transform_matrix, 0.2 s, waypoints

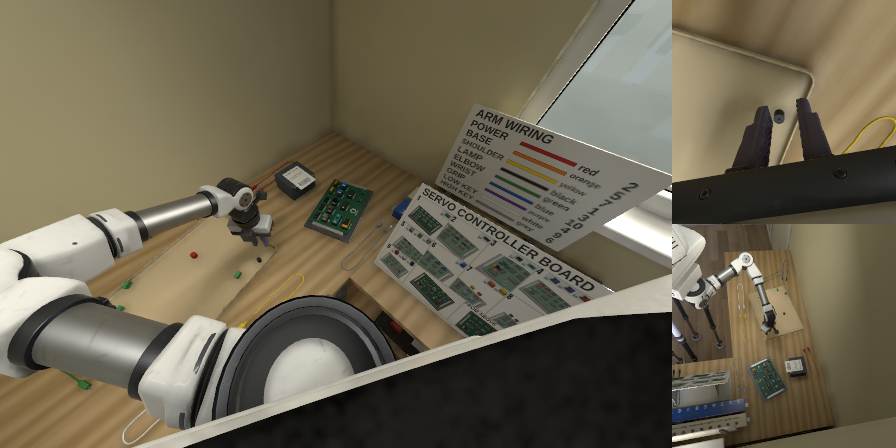R 651 119 72, 0 0 -100, -31 -95 0, 25. Base. Head -15 55. Camera 240 -19 689, 55 -15 -82, -26 -97 0
matrix: 0.952 -0.307 0.003 0.651 -0.307 -0.952 -0.001 0.119 0.003 -0.001 -1.000 0.072; gripper: 0.025
base: 0.000 0.000 0.000
head: -0.262 0.959

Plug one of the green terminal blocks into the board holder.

matrix: 0.871 -0.490 -0.001 0.614 -0.490 -0.871 0.000 0.171 -0.001 0.001 -1.000 0.072
